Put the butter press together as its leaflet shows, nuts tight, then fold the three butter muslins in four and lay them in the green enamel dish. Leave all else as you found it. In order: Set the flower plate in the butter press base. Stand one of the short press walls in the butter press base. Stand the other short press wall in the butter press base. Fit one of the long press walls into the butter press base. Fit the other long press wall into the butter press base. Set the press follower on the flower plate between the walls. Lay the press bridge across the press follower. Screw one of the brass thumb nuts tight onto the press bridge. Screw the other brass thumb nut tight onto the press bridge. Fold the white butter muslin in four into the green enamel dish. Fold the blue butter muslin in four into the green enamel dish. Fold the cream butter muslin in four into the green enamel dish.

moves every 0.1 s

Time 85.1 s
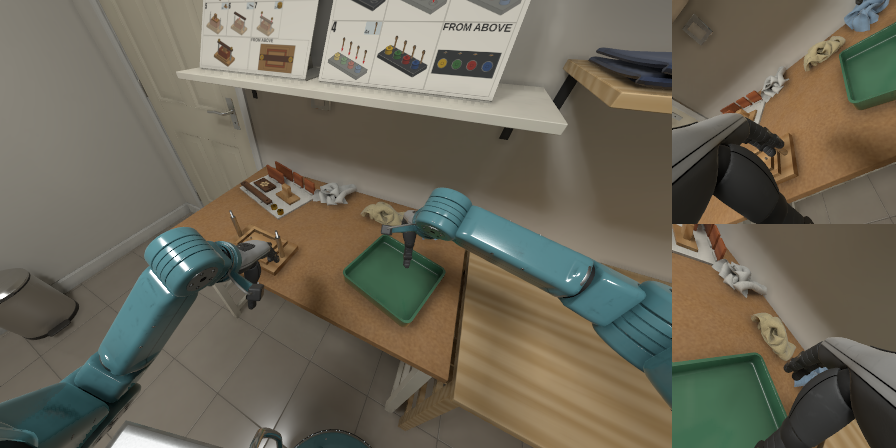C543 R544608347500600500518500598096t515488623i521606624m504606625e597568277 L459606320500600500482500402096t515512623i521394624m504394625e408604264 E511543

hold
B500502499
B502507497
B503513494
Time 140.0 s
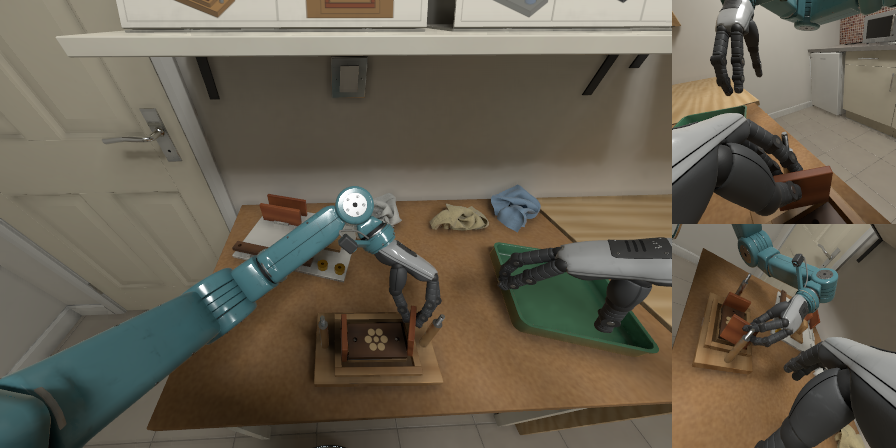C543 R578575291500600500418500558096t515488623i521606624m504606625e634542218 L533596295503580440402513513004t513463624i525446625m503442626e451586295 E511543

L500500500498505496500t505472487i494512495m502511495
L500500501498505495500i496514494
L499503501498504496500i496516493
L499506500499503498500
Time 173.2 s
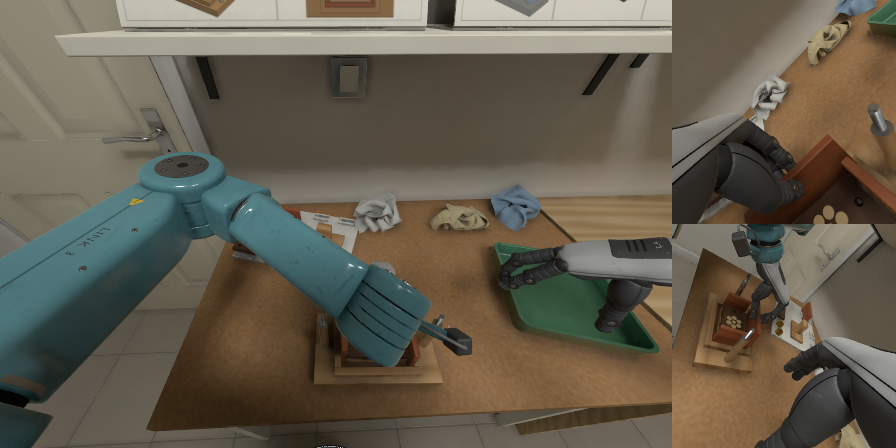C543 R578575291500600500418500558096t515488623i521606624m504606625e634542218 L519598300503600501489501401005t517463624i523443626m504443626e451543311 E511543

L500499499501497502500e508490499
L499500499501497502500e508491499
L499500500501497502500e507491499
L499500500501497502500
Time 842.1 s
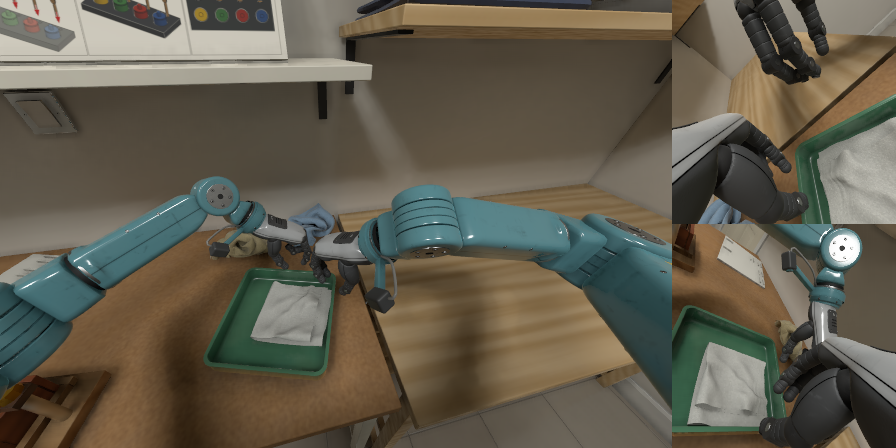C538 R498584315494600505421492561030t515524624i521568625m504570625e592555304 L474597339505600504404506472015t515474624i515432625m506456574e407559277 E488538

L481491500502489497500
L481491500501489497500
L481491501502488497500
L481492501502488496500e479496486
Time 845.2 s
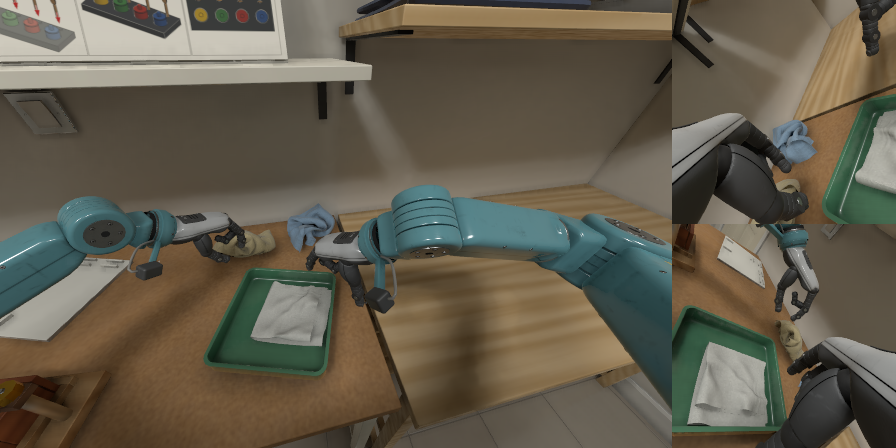C538 R498584315494600505421492561072t515488623i515606623m506543574e592555304 L441588340515597521441526423015t515474624i515432625m506456574e380559252 E488538

R499500504500501500500t500513501i500484502
R498500507500502500500t500515501i500483501
R496500510500502500500t500513500i500487500
R495500514500503500500t500513500i500488500
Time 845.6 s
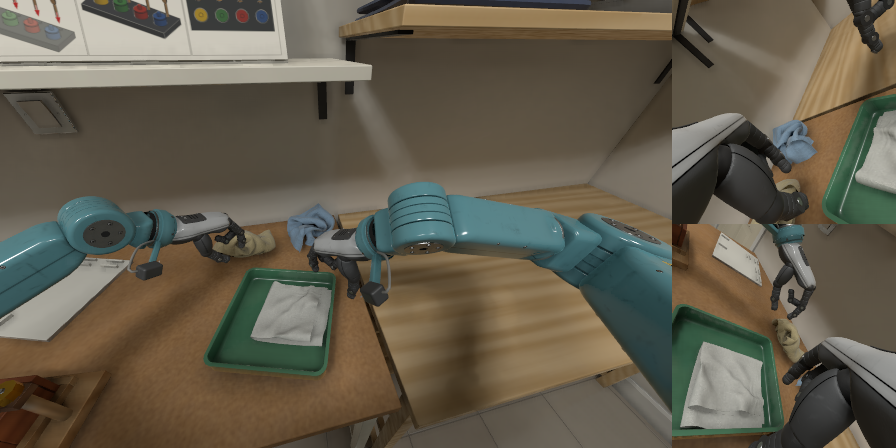C538 R497584318494600505422492562047t515504624i515587625m506544574e590555305 L441588340515597521441526423015t515474624i515432625m506456574e380559252 E488538

R494500517500504500500t500514500i500487500
R494501520500505500500t500513500i500488500
R493502523500505500500t500511500i500488500
R491502525500506500500t500509500i500488500
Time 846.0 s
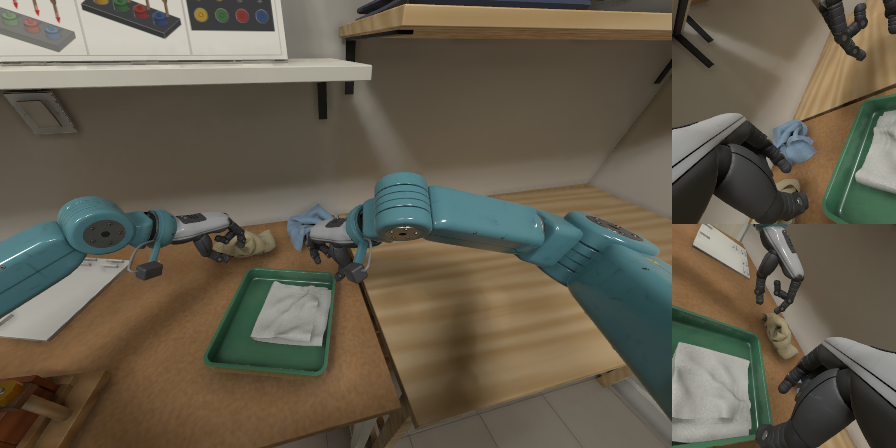C538 R494585326494600505426492567024t515519624i515572625m506543574e587556306 L441588340515597521441526423015t515474624i515432625m506456574e380559252 E488538

R491503526500507500500t500509500i500495500
R490503526500507500500t500509500i500495500
R490504526500507500500t501503499i501494499
R490504526500507500500t501511497i502484496m500500497
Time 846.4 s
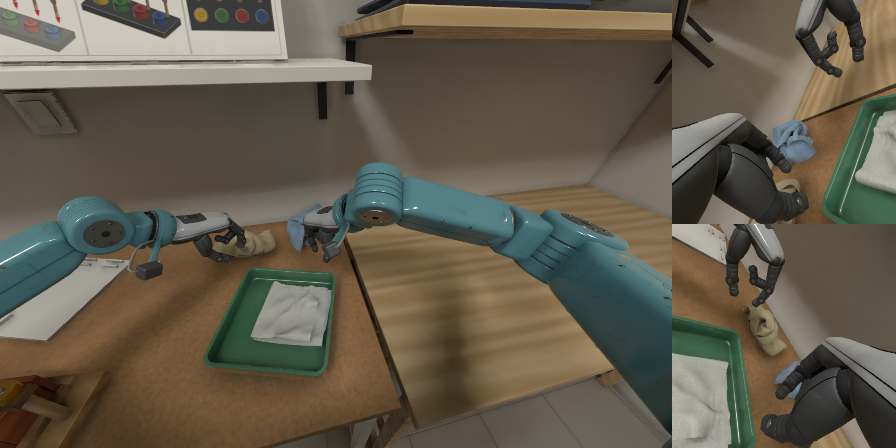C538 R490586337495600505434493575010t515528624i515564625m506543574e580556309 L441588340515597521441526423015t515474624i515432625m506456574e380559252 E488538

R491505525500507499500t500501500i500499500m499500500
R490505524500507499500t501509498i501494498m500500499e484497505
R490506523500507500500t500497501i499508502m500500502
R490506523500507500500
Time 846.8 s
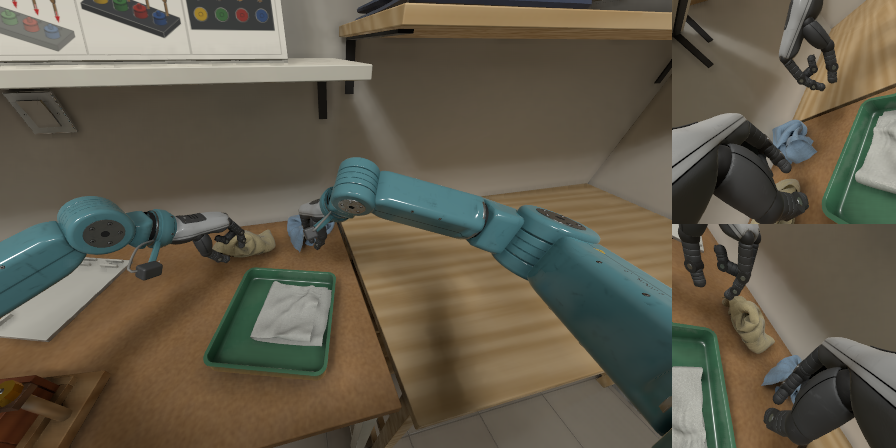C538 R486588348496600505442494581001t516535623i517557624m506543573e573555310 L441588339515597521441526423015t515474624i515432625m506456574e380559252 E488538

R490507522500506500500t499496502
R490506522500506500500
R490507522501507500500
R490507521501507500500
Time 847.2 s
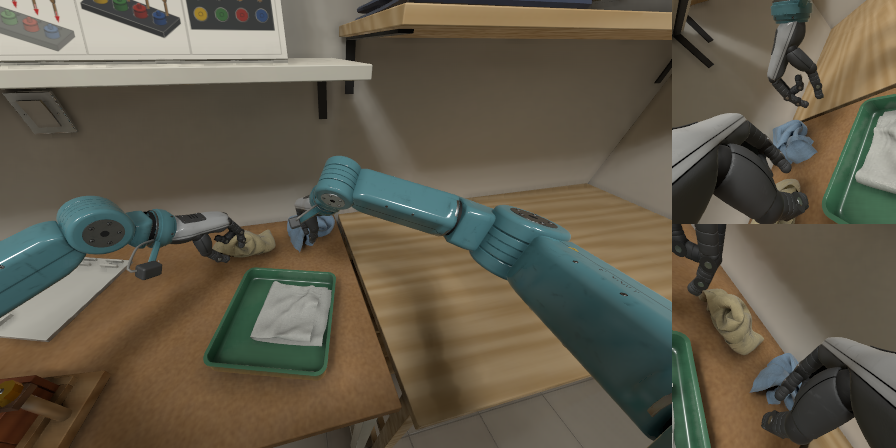C538 R482591357497600505450494586008t515530625i516563625m506544574e564556311 L441588339515597521441526423015t515474624i515432625m506456574e380559252 E488538

R490508520500507500500
R491508520500507500500
R490509520500506500500
R489511520499506500500
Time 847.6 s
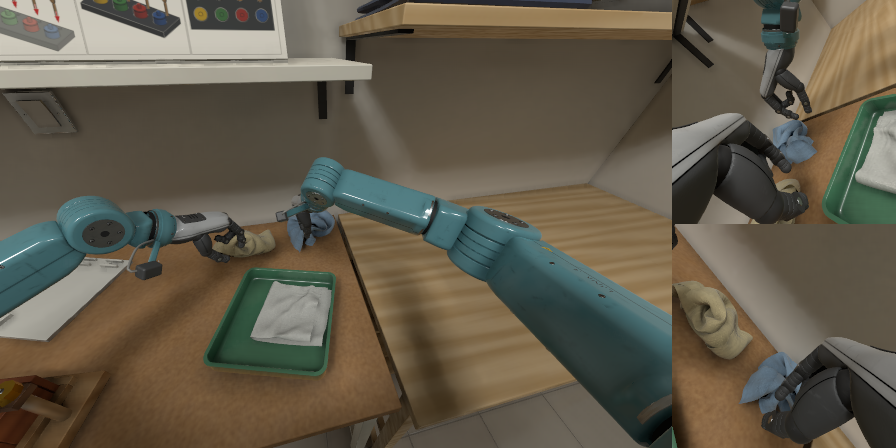C538 R478594366498600504459495591008t515530625i516563625m506544574e555556311 L441588339515597521441526423015t515474624i515432625m506456574e380559252 E488538

R488514520499506499500
R487516520499506499500
R488519518499506500500
R489521516499506500500
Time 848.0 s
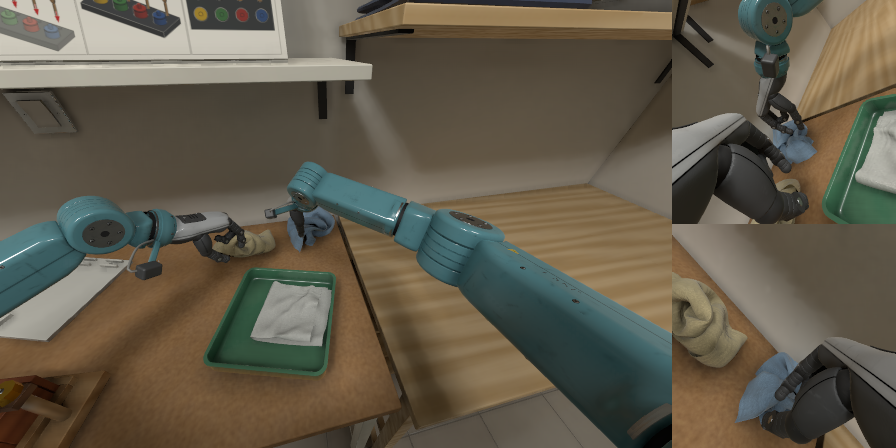C538 R472601374499600502467498594008t515530625i516563625m506544574e542556310 L441588339515597521441526423015t515474624i515432625m506456574e380559252 E488538

R491522513500505500500
R493521510500504500500e474497492
R497519507500503500500e480496493
R499516505e486500494
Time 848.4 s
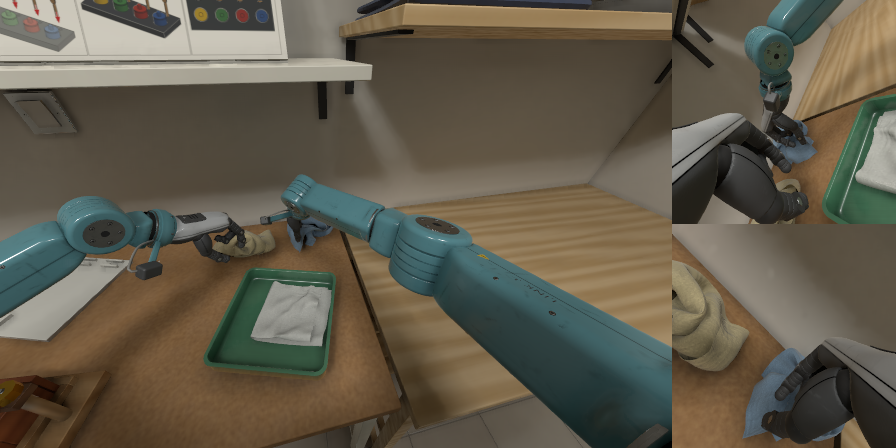C538 R470610379500600501473499596008t515530625i516563625m506544574e531556306 L441588340515597521441526423015t515474624i515432625m506456574e380559252 E488538

R499516502e491505495
R499514501e493506496
R500511501e494504497
R500507500
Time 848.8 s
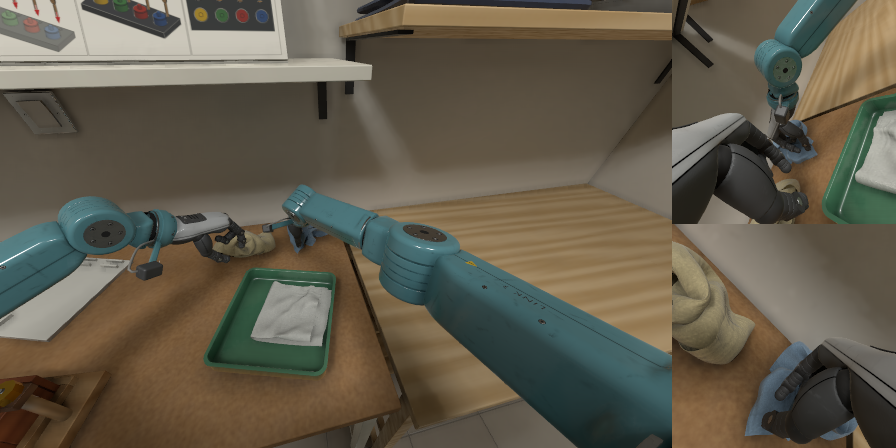C538 R469616379499600501473499596008t515530625i516563625m506544574e527558304 L441588340515597521441526423015t515474624i515432625m506456574e380559252 E488538

R500504500
hold
hold
hold
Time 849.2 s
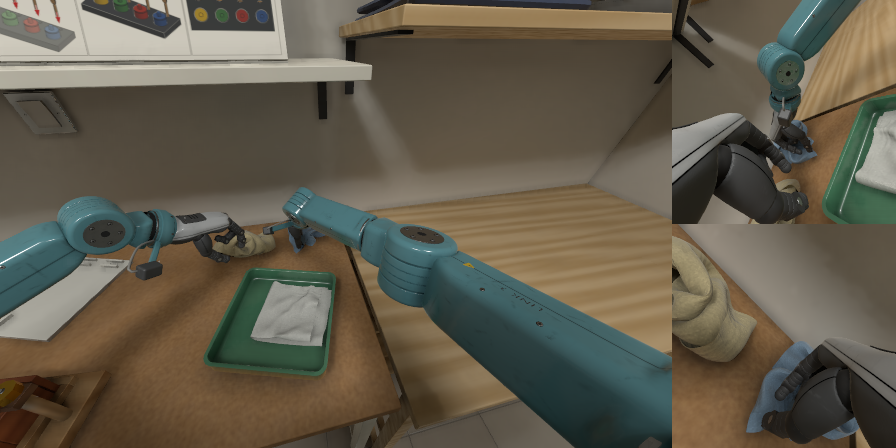C538 R469617379499600501473499596008t515530625i516563625m506544574e527558304 L441588340515597521441526423015t515474624i515432625m506456574e380559252 E488538

R500500499500503500500
R500501499500505500500
R499502498500507499500
R500503498500509499500
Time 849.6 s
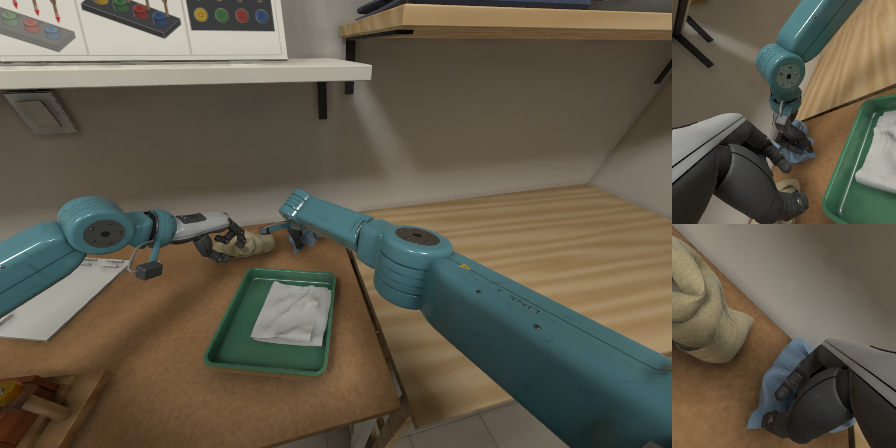C538 R469618379500600501481499598008t515530625i516563625m506544574e525558303 L441588340515597521441526423015t515474624i515432625m506456574e380559252 E488538

R499503497500509500500
R500504497500509500500
R500503497499508500500
R500502498500507500500i499500500
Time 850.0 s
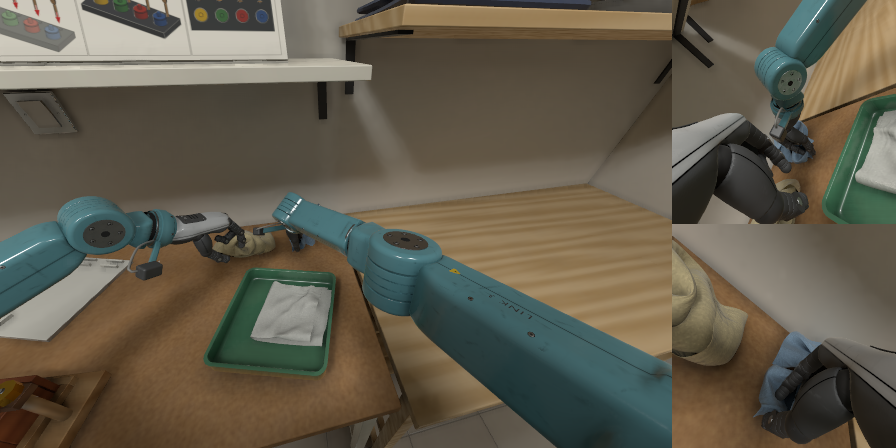C538 R469619378500600501494499600008t515530625i516563625m506544574e521558301 L441588340515597521441526423015t515474624i515432625m506456574e380559253 E488538

hold
hold
Ri500499500
hold
R500502500
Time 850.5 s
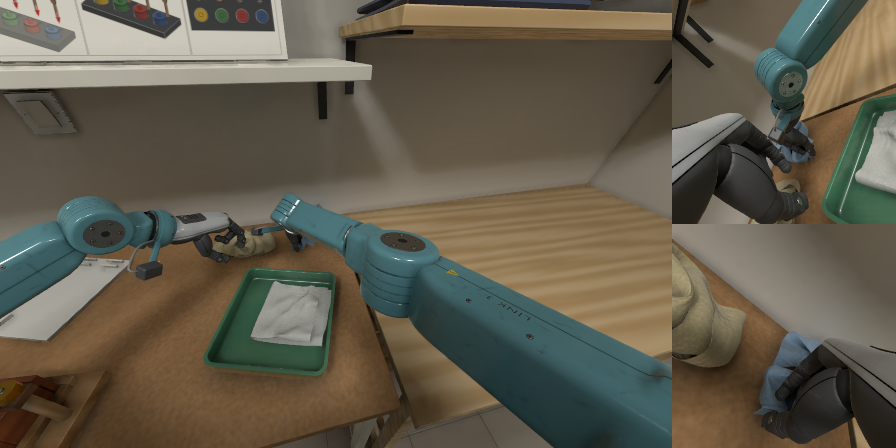C538 R469619378500600501496499600008t515530625i515563625m506544574e520558300 L441588340515597521441526423015t515474624i515432625m506456574e380559252 E488538

hold
R500502499499500500500
hold
R499502500
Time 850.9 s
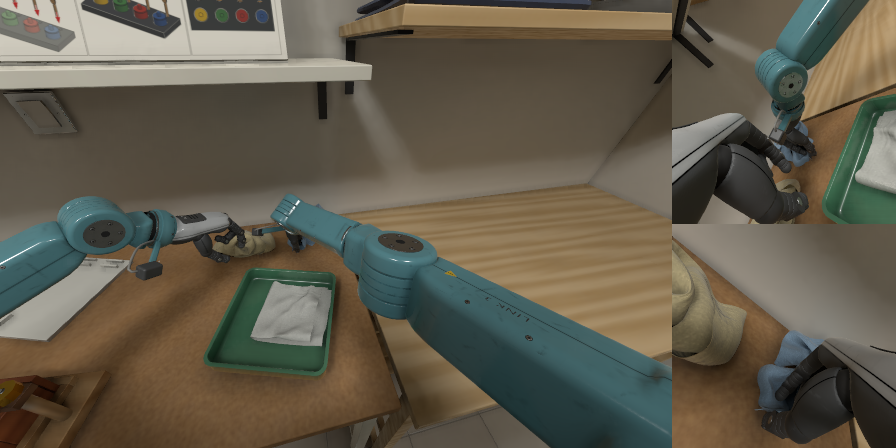C538 R469619378500600501496499600008t515530625i515563625m506544574e519558299 L441588340515597521441526423015t515474624i515432625m506456574e380559252 E488538

hold
hold
R500502500
Ri500501500
R500502499
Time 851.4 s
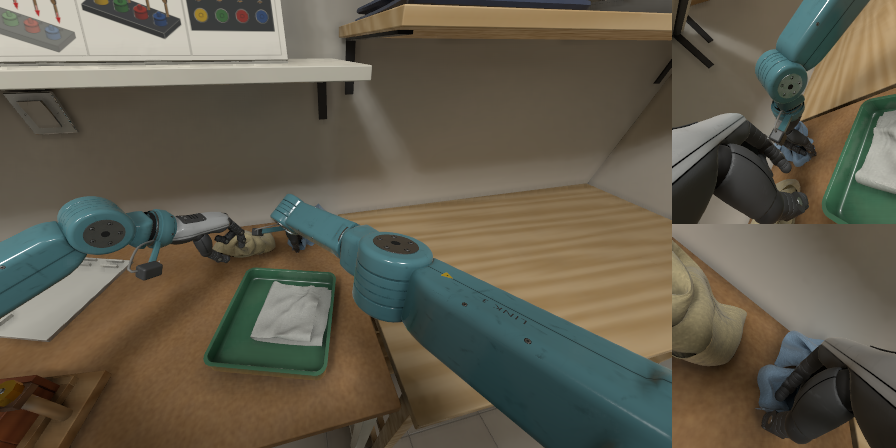C538 R469620378500600501496499600008t515530625i515563625m506544574e517557298 L441588340515597521441526423015t515474624i515432625m506456574e380559253 E488538

R500503499
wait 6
Ri500502501 L500500500
hold
hold
hold
Rt500504499i500498500
Rt500506500i501495500
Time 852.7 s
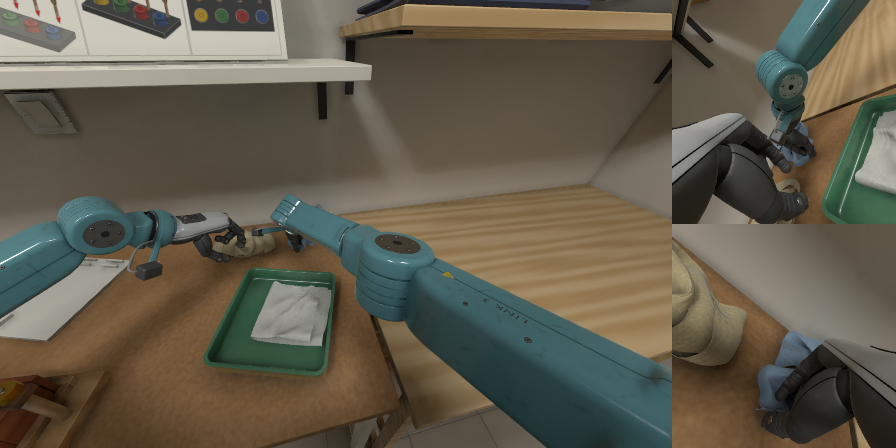C538 R469620378500600501496499600007t515531625i515562626m506544574e518558299 L441588339515597521441526423015t515474624i515432625m506456574e380559253 E488538

Rt500506500
Rt500505500i501494500
Rt500505500i501494500
Rt500505500i501493500
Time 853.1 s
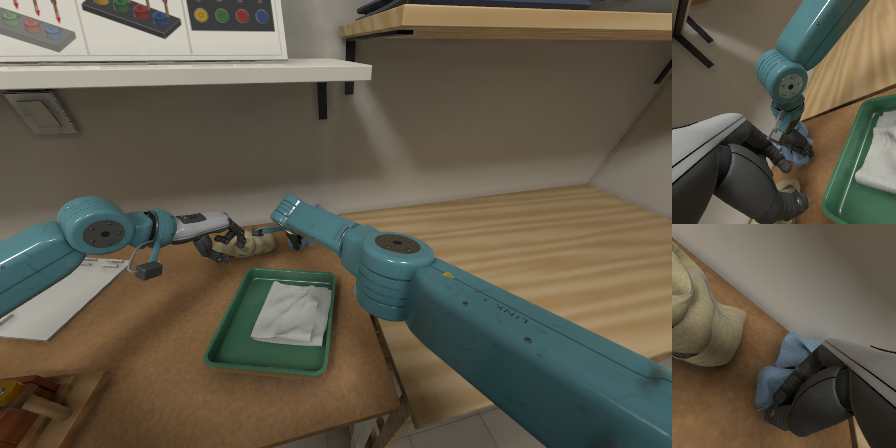C538 R469619378500600501496499600000t515538625i516558626m506544574e518558299 L441588339515597521441526423015t515474624i515432625m506456574e380559253 E488538

Rt500505500i501492499
R500503499t500506500i501491498
R500503499t500506500i501495499
hold
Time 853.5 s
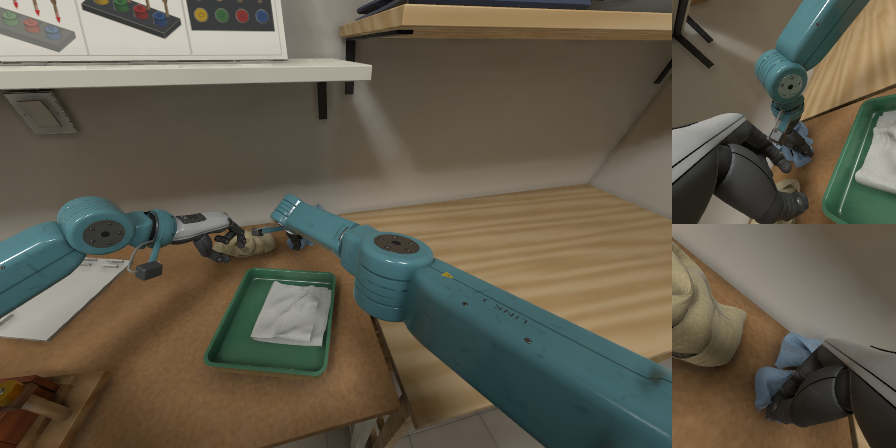C538 R469619378500600501496499600000t515541626i516555627m506544574e517558298 L441588339515597521441526423015t515474624i515432625m506456574e380559252 E488538

R500503499t501513495i503484495m500500499
Rt502526489i505472487m500500497
Rt504534483i507464481
Rm500500497
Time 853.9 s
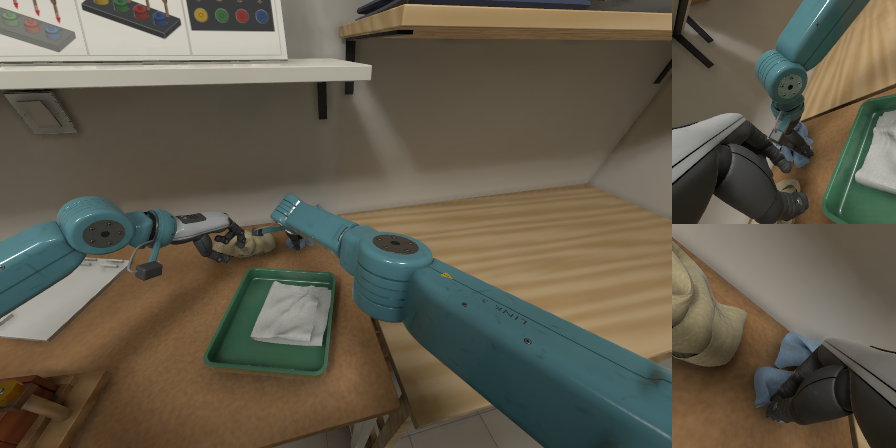C538 R469619378500600501496499600000t514542625i517553626m506544572e517557298 L441588339515597521441526423015t515474624i515432625m506456574e380559253 E488538

Rt505533484m500500497
Rm500500497
Rm500500497
Rm500500497
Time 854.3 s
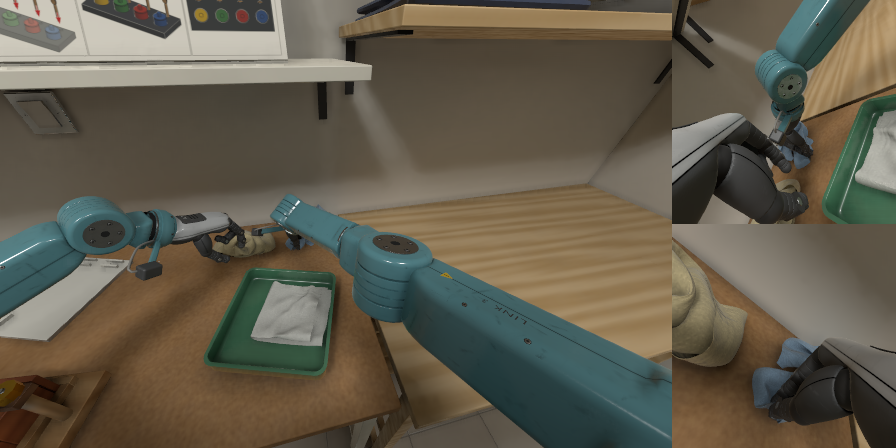C538 R469620378500600501495499600000t513543625i516553626m506544568e517557298 L441588339515597521441526423015t515474624i515432625m506456574e380559253 E488538

Rm500500497
Rm500500497
Rm500500497
hold
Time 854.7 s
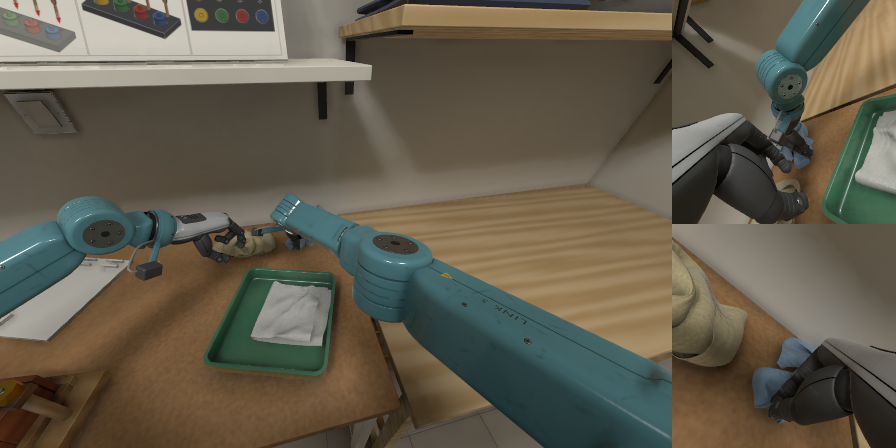C538 R469620378500600501495499600000t513543625i516553626m506544564e517557298 L441588339515597521441526423015t515474624i515432625m506456574e380559253 E488538

Rm500501498
hold
hold
R500497500501500500500
R501494500502500500500
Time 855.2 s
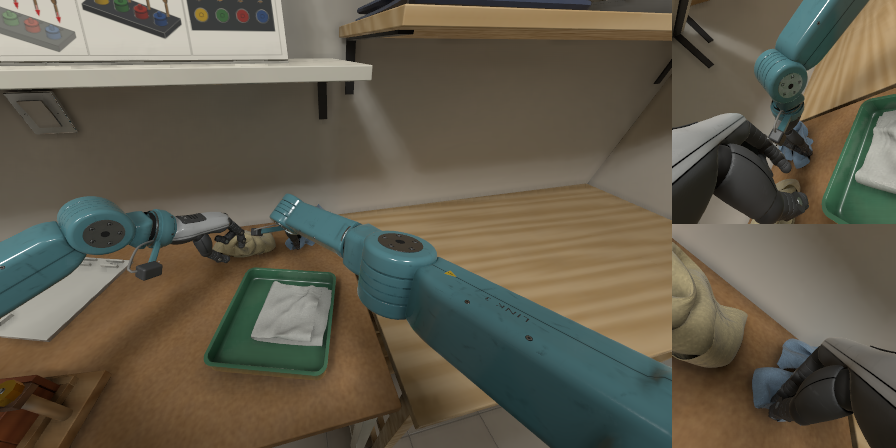C538 R469619378500600502495498600000t513543625i516553626m506545563e519558299 L441588339516597521441526423015t515474624i515432625m506456574e380559252 E488538

R503489499503500500500
R502485498504500500500
R501482498504500500500
R501483499504500500500
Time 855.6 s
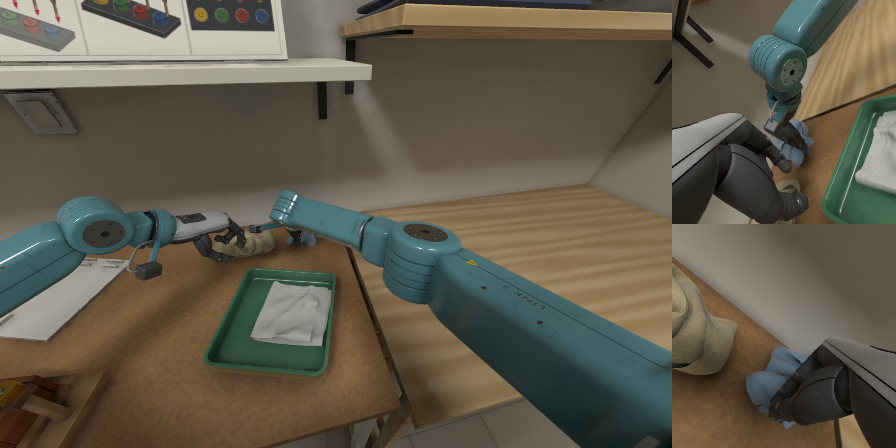C538 R469612377500600507495493600000t513543625i516553626m506545563e528558305 L441588339516597521441526423015t515474624i515432625m506456574e380559252 E488538

R502483499504501500500
R502484499504501500500
R501486499504500500500
R500489499
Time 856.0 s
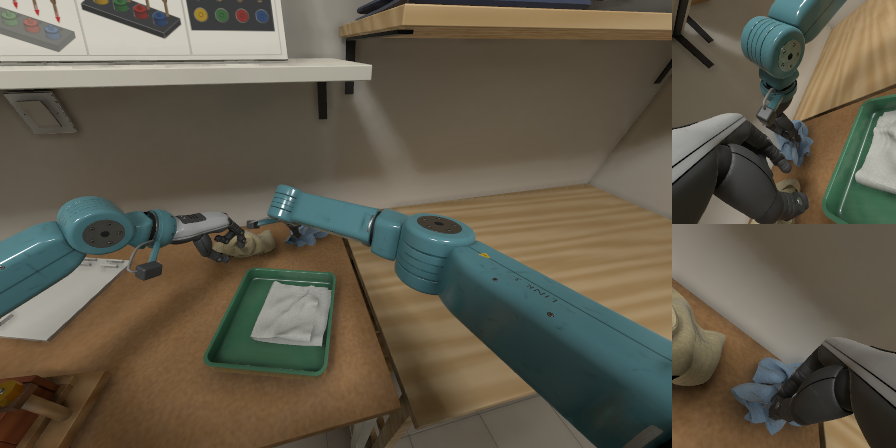C538 R470606377500599513496487599000t513543625i516553626m506545563e533556307 L441588339515597521441526423015t515474624i515432625m506456574e380559252 E488538

R501494500501500500500
R500498500
hold
hold
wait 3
